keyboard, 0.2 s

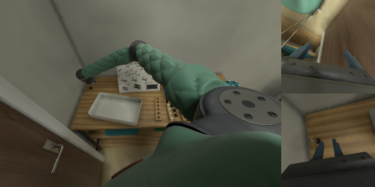R -454 730 759, -3 85 52, 100 0 6, 29. L -293 957 -185, -25 87 42, -90 -5 -44, 110. Base. Head -38 50. Camera 1654, 0 77 64, 100 0 0

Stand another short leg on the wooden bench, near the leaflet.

R> d45 f1 s17 e2
